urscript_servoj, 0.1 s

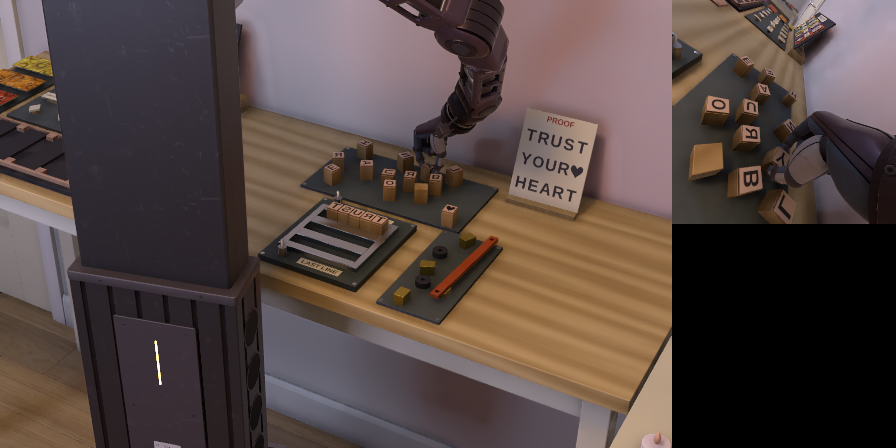R joints 33 51 -79 58 -42 30 81, 407 -298 855, 0 1 -100, 55 83 0, 10, tips 13 22 105, 13 54 105, 6 36 61, -8 34 55, -18 33 50. Torso joints 898. Base. Camera -1359 -616 1858, 81 23 -53, 27 -96 -1
servoj([0.5692, 0.8936, -1.3803, 1.0143, -0.7244, 0.5217, 1.4091])
rq_move(223)
set_thumb([0.013, 0.022, 0.105])
set_index([0.013, 0.054, 0.105])
set_middle([0.006, 0.036, 0.061])
set_ring([-0.008, 0.034, 0.055])
set_little([-0.018, 0.033, 0.050])
set_torso([0.898])
set_base([0.000, 0.000, 0.0000])

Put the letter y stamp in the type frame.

servoj([0.5750, 0.9101, -1.3897, 1.0428, -0.7303, 0.5115, 1.4254])
rq_move(255)
set_thumb([0.014, 0.037, 0.100])
set_index([0.015, 0.040, 0.101])
set_middle([0.006, 0.036, 0.059])
set_ring([-0.008, 0.033, 0.052])
set_little([-0.017, 0.033, 0.048])
set_base([0.000, 0.000, 0.0001])
